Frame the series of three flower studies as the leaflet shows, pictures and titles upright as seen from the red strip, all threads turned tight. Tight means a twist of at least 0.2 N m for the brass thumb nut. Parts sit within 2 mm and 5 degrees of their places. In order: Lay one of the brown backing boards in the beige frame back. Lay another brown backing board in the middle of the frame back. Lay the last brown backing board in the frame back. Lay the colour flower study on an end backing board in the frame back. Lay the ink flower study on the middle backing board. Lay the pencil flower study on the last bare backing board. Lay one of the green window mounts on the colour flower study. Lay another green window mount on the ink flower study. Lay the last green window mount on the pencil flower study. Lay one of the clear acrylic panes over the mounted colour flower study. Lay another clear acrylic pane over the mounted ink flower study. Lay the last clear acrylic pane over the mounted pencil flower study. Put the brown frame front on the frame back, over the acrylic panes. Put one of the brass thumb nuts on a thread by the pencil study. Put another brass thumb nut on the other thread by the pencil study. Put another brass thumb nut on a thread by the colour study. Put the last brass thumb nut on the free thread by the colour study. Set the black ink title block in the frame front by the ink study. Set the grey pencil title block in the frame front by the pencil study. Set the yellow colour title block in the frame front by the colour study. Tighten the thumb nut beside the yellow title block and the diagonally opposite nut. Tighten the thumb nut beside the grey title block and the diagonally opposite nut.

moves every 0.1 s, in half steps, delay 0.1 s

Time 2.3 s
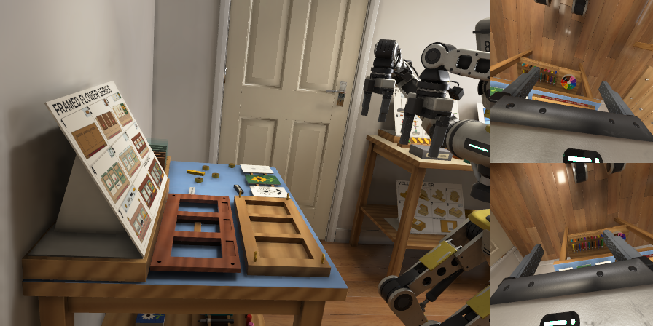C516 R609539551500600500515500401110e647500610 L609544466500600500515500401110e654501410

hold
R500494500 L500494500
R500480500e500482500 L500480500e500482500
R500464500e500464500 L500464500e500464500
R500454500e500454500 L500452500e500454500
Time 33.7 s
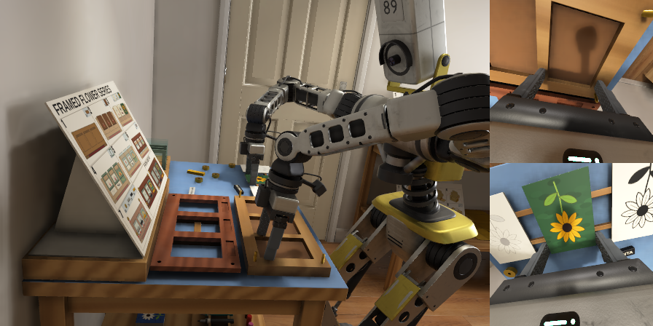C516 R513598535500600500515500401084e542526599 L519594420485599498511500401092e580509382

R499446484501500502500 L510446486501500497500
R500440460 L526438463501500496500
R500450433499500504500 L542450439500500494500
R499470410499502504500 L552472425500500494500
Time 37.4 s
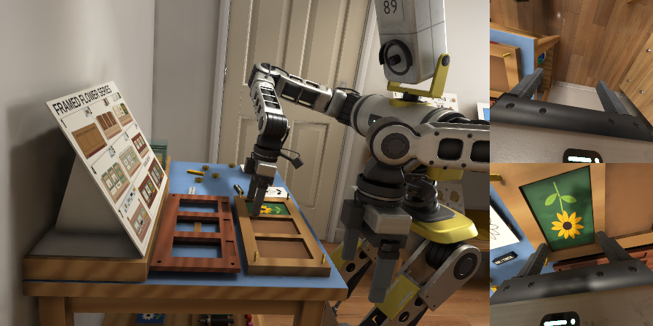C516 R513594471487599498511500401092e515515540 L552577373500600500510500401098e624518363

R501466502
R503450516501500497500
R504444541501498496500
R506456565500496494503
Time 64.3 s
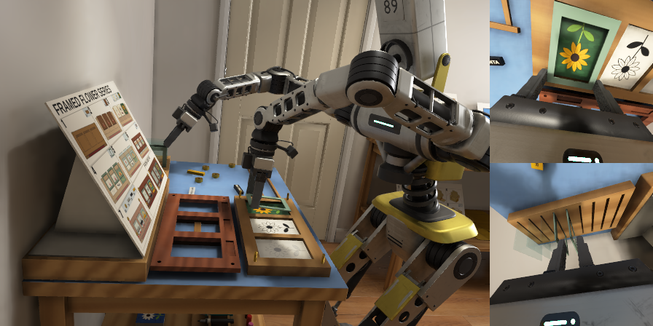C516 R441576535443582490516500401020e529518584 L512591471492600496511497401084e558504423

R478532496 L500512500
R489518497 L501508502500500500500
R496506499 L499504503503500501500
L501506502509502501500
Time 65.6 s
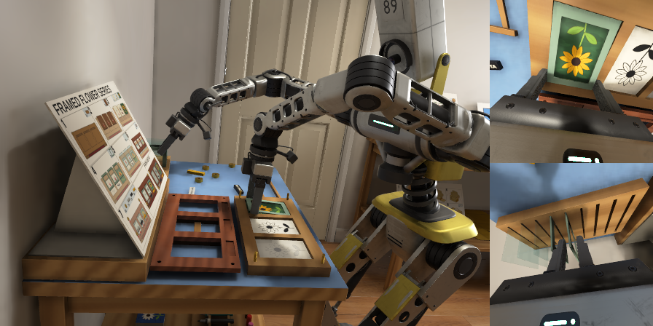C516 R437582534443582490516500401020e525521580 L513594472492600499511500401084e558506422

R500500500500500500500 L500500500
hold
R500488500 L498490501
R502466499 L498470501
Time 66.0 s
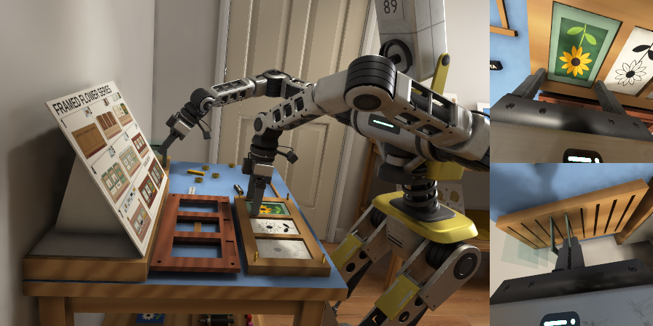C516 R437582534443582490517500401002e525521580 L513594472492600499511500401092e558506422

R521452502 L492448500506498500500
R555458510 L482432503515496502500
R586468515 L470432505521494502500
R602476512497500499500 L463444507528494502500
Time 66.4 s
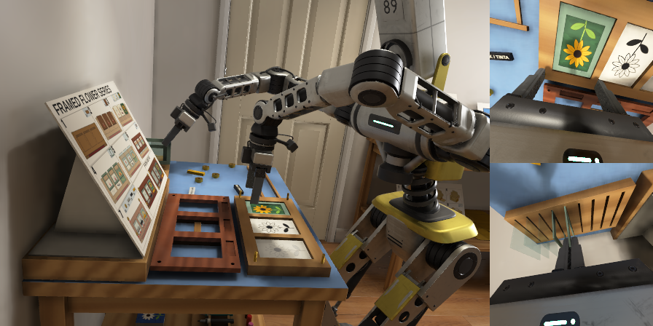C516 R442574535443582490517500401002e529519585 L511584472491600504512505401092e560503419

R606482497491498497500 L460460506530494503503
R602484471481496493500 L458466505531494505500e504516472
R591484449472494492500 L459468509531494505500
R574488433465494490500e525508521 L458468507530494503500
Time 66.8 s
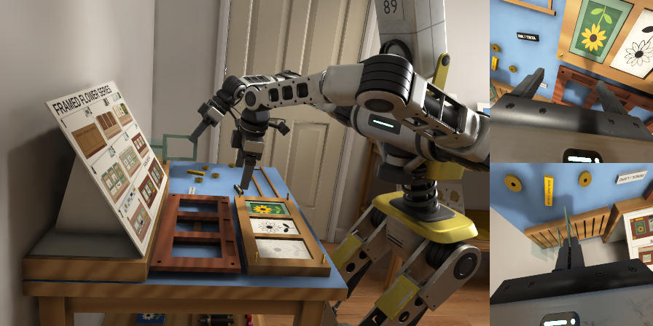C516 R464569534445582484518493402002e541522598 L502574473488596524516526405095e561506412

R561490427463492488500 L458470507530494503500
R554490425461492489500 L458470507530492503500
R554488425462492491500 L460468506530492503500
R554488425464492490500 L460468506530494503500
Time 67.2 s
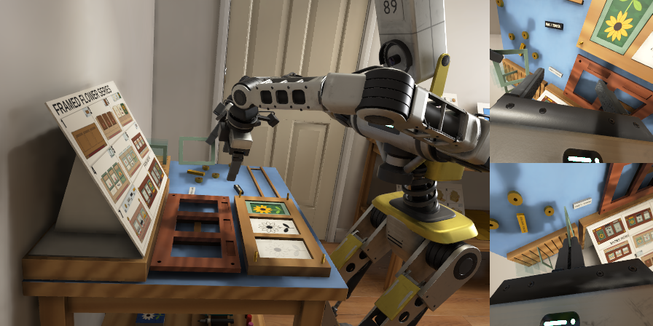C516 R478567519452578460521466408002e545524601 L494567475484588544520547414095e560511408

R552488425464492490500 L456470507529494506503
R553488427462492491500 L456476514529492506500
R548486433464494492500 L460490521524494503500
R543488443470494492500 L470510526515496502500
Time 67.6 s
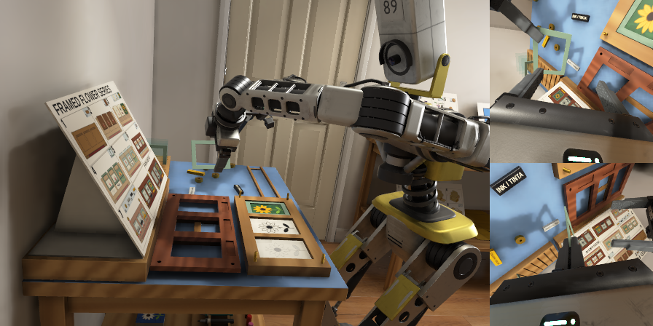C516 R491564501460565435523438425002e545526601 L483561477478574563522567429098e558520408

R529492460479494494500 L482516524509498501500
R514496483e500494500 L493508513
L499502504
R500500500
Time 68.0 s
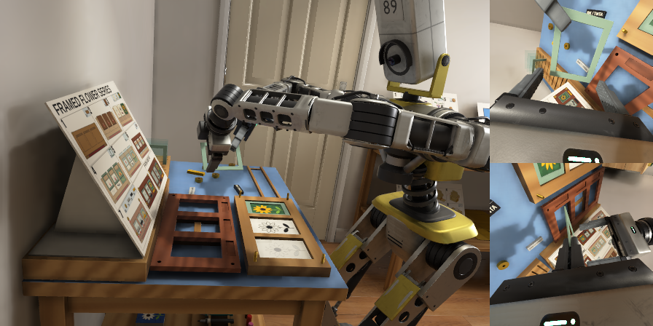C516 R496562494465558427522429433002e545526601 L480563481477571567522571433098e557523410

hold
hold
L497506505500500500497
L495514512500500500495
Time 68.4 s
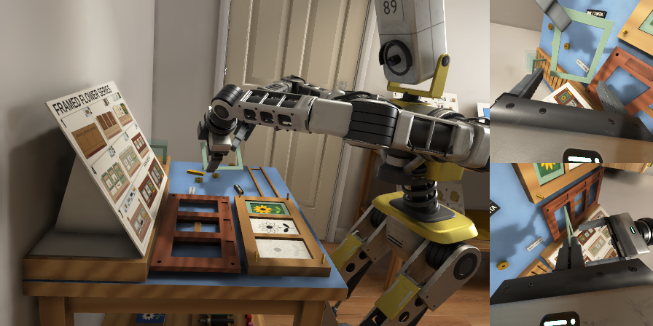C516 R496562494465558427523429433002e545525601 L480563481477571567522571433098e557523411

L495518518
L495518516499498498500
L497510509
hold
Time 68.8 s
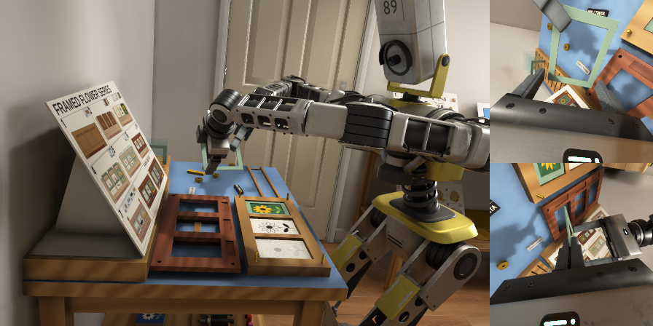C516 R496562494464558427523429433002e544525601 L479566484477571567523571433093e555525413

L500500500
L500500500501500502487
hold
L500500500500500500500
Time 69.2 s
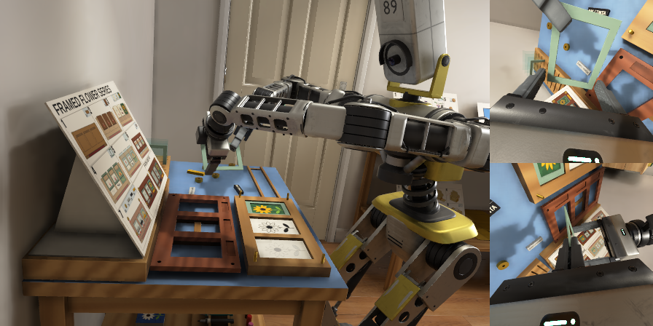C516 R496562494464558427523429433002e544525601 L479567484477571567523571433084e555525414

hold
R500500500500500500518
L500500500500500500494
hold
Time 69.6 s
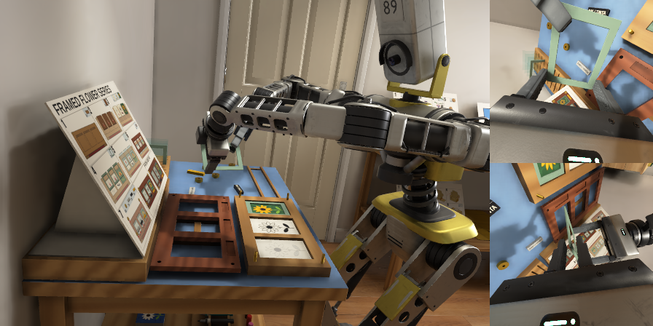C516 R496562494465558427522429433020e544525601 L479567484477571567523571433084e555525414

hold
R503494510 L503508491
R509480529 L509524476497500499500
R496476549507502502500 L523534459491502499500
R470486566519504507500 L540536446480506498500e519478459
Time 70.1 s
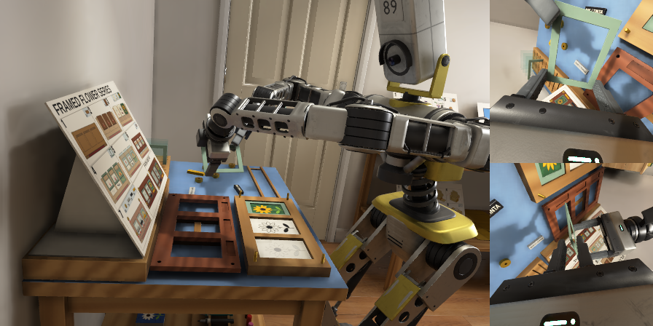C516 R497560497464558427522429433020e547527603 L480569482477571566523570433084e556526411

R442502570528506508500 L549530441472506496500
R425514567531506507500 L554522446467508495500
R417522563533506506500 L555518449465508496500
R415522562534508508500 L553514448463508497500
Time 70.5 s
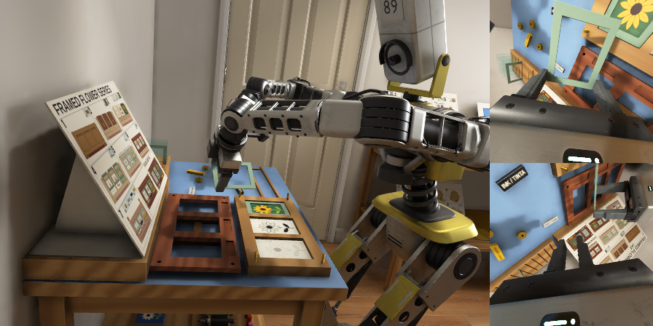C516 R486560511459568439523443421020e550527604 L490575471481583553521556420084e560519403

R415520564535508510500 L553514448463508495500
R415520564535508510500 L554514450465508494500
R415520562534508508500e468474472 L554512450465508496500
R415520562534506508500 L553512448465508496500e519454500
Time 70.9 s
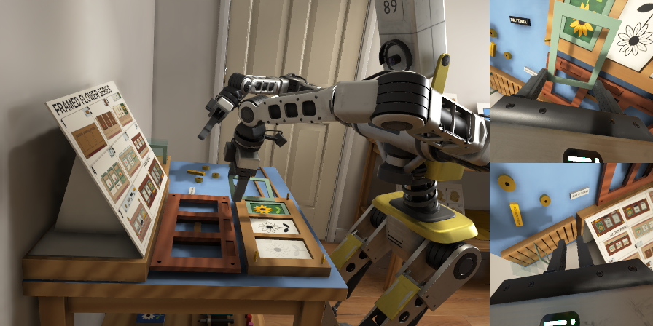C516 R468564525452578460522466408020e544524600 L501579460486594531518533407084e564510400

R415518562534506508500 L554516450465508494500
R415522562534508508500 L552526451465508494500
R426528550528506508500 L540538460472506496500
R442532530518504505500 L523548478485504498500
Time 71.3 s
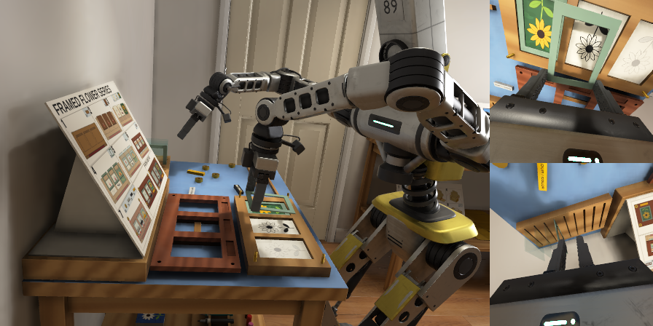C516 R450569538446582482518491402020e536519592 L512582449490599506512507401084e568502401

R462528514509502503500 L510542493
R482514503 L503522497
hold
hold
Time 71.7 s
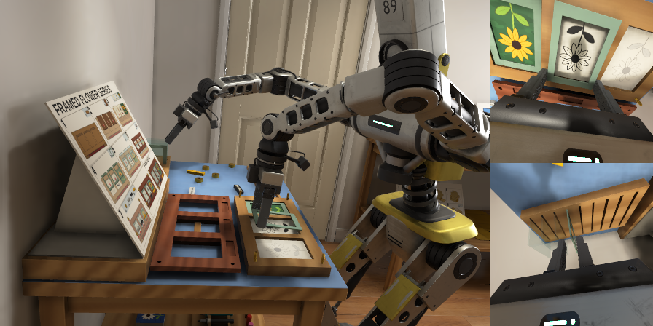C516 R441574542444582490517500401020e531519588 L516590446491600499511500401084e567503401

hold
R489518497 L496504499493498498500
R477534494 L493508498486498496500
R474540496 L493512498
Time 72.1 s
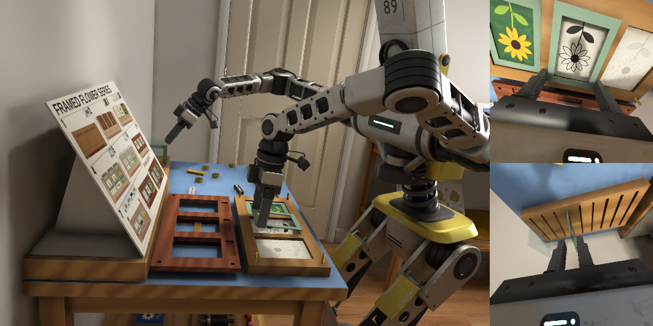C516 R440575542443582490517500401020e531520587 L515590446491600498511499401084e566503402

R478532496 L497512499
R489516497 L501506502
R496506499 L501504504502500499500
L501506504506500500500
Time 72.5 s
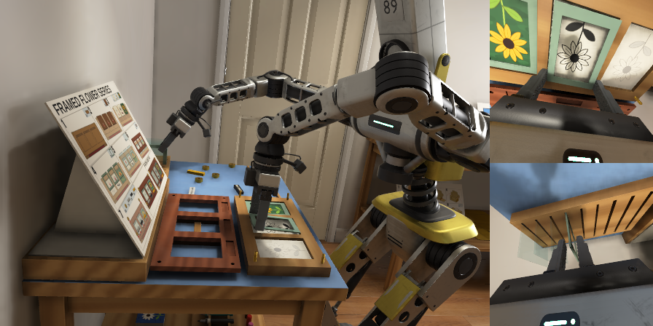C516 R436582541443582490517500401020e527522583 L515592445493600493512494401084e565504405

R500500500 L501508502511500501500
L503506501509500501500
L504502499
hold
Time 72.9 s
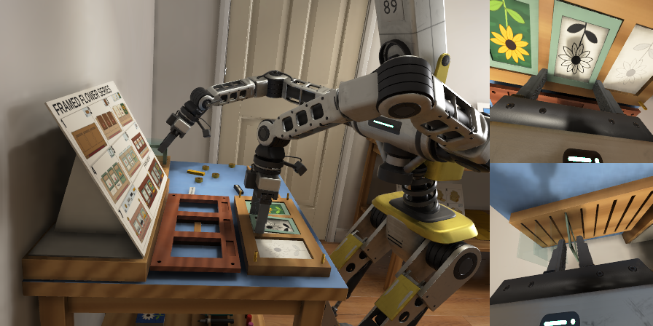C516 R436582541443582490517500401020e527522583 L515594446492600499511500401084e565506402

L502500499
hold
R500500500500500500480 L502500499500500500510
L502500499500500500508
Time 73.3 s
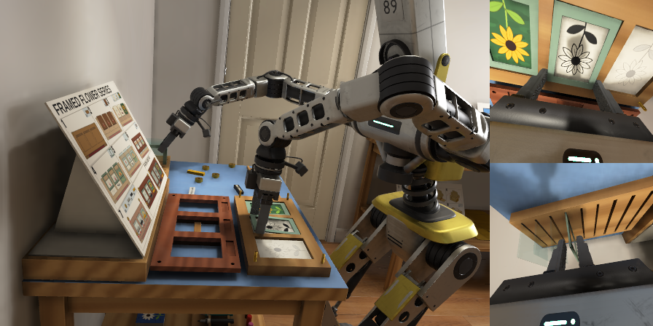C516 R436582541443582490517500401002e527522583 L515594446492600499511500401090e565506402

hold
hold
R500490500 L498490501
R500470500 L498474501e507484502
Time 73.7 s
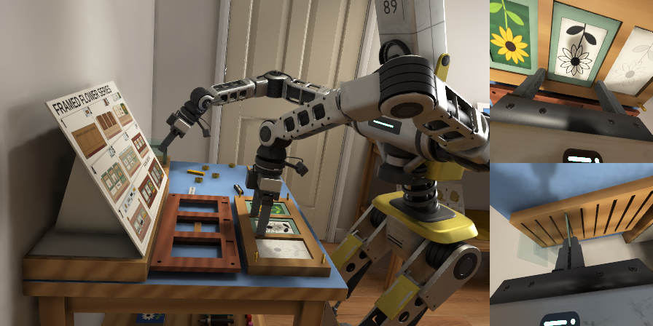C516 R436582541444582490517500401002e527522583 L515594446492600499512500401092e566506402

R516458504 L495454506504500501500e510478499
R544458507 L487438512511498501500e513480494
R571468512 L475436522517496501500
R588476515 L466446532522496504500
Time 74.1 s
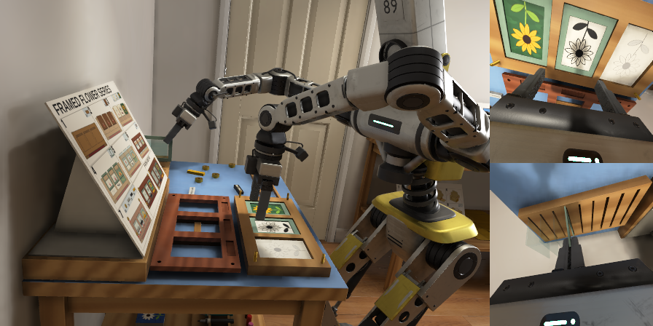C516 R442574542443582490517500401002e531520587 L513583448491600504513505401092e568502401

R595482504495500497500 L461458537526496502503
R598484486488498495500 L457466538528494504500
R589486464481496493500 L457472538528494504500
R577486443473494494500 L459474538528494504500
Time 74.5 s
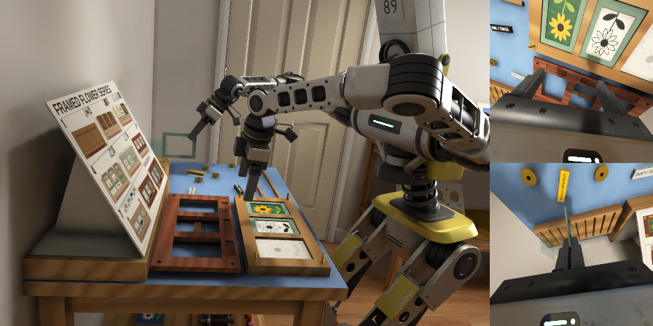C516 R462570541445582485518494402002e543523599 L505574455489597523516524404095e567504400

R565490427468494491500 L459474538528494504500
R555490420465494490500 L459472538526494504500
R550490419465492490500e505496503 L459470538526494504500
R551490421466492492500 L457470538528494504500
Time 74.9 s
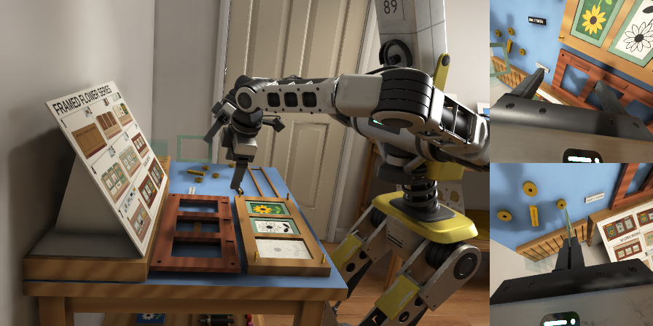C516 R475567526451579464520471407002e547526602 L496568463485590541519543412095e564510401

R551488421466494492500 L457472536528494504503
R549490422466494492500 L459472536528494504500
R549488422466492492500 L458474540526494504500e486520521
R550488424466492492500 L457482545526494504500
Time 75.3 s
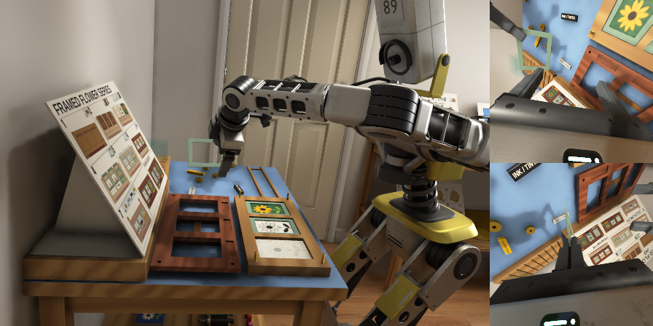C516 R486565509457571443522448418002e547526602 L487562471481579558522561424098e561516403

R546488431470494492500 L464496547522494504500
R538490440475494493500 L474512539
R527494458482496495500 L485516526504498501500
R513498481 L495510512
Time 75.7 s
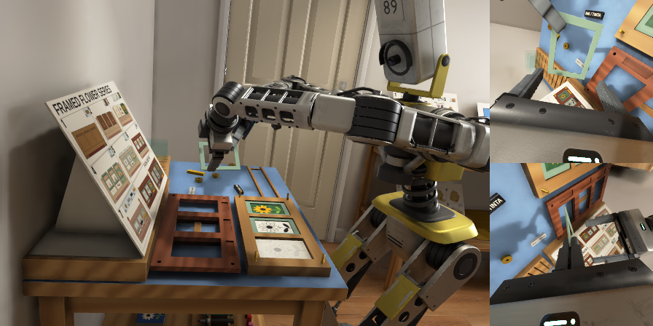C516 R495562495464559428522431431002e545526601 L480562480477571567522570433098e557521410

hold
hold
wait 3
R499500503
hold
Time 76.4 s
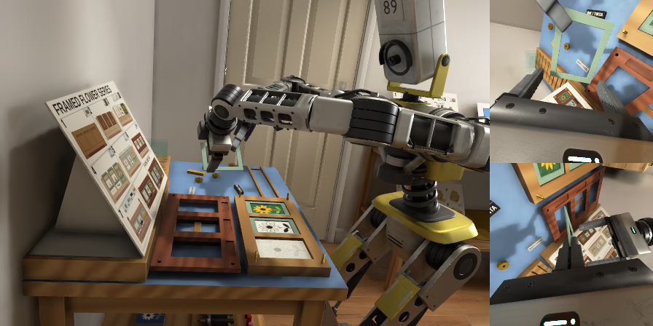C516 R496562494464558427522429433002e544526600 L480563481477571567523571433098e557522411

R498500501
hold
hold
L496508508500500500497
L494516514500500500495
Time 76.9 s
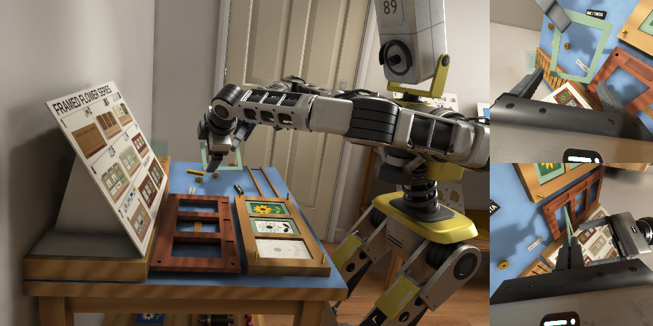C516 R496562494464558427522429433002e544526601 L480563481477571567523571433098e557522411

L493520519
L493518517
L495512512
hold
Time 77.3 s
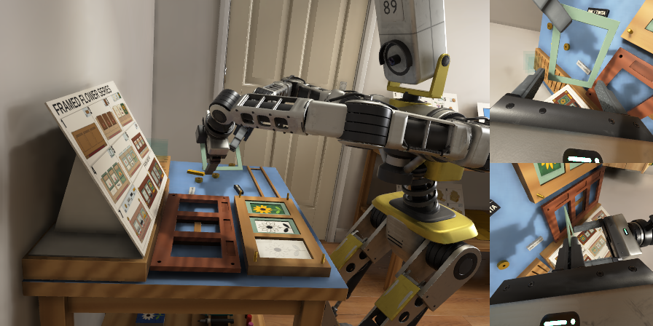C516 R496562494464558427522429433002e544526601 L479566484477571567523571433093e555524414

hold
L500500500500500500487
hold
hold
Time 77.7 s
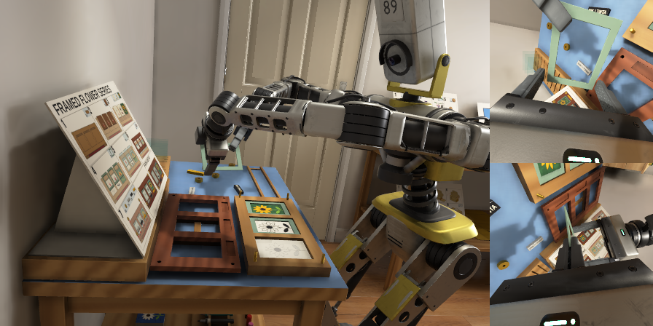C516 R496562494464558427522429433002e544526601 L479567485477571567523571433084e555525415

hold
R500500500500500500518 L500500500500500500494
hold
hold
hold
